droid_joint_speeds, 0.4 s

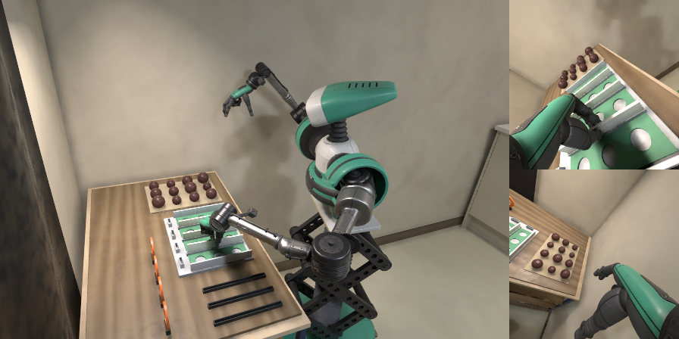R joints -43 83 96 117 94 -98 20, 366 -417 1192, 0 0 -100, 100 0 0, 96, tips 15 -12 123, 23 106 124, 6 106 125, -10 40 67, -21 39 60. L joints 76 60 -75 106 103 -53 -38, 484 132 911, 4 -8 -100, -28 95 -9, 1, tips 14 -37 125, 23 -52 126, 6 -53 125, -10 -43 56, -22 -42 51. Torso joints 242. Base. Camera 501 1096 1681, -13 -88 -45, -99 12 4

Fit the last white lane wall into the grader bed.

[0.00, 0.00, 0.00, 0.00, 0.00, 0.00, 0.00, 0.00, 0.000, 0.000, 0.000, 0.000, 0.000, 0.000, 0.000, 0.000, 0.000, 0.000, 0.000, 0.000, 0.000, 0.000, 0.000, -0.04, -0.03, 0.00, -0.07, 0.06, -0.01, -0.05, 1.00, 0.000, 0.000, 0.000, 0.000, 0.000, 0.000, 0.000, 0.000, 0.000, 0.000, 0.000, 0.000, 0.000, 0.000, 0.000, 0.000, 0.000, 0.000, 0.000]
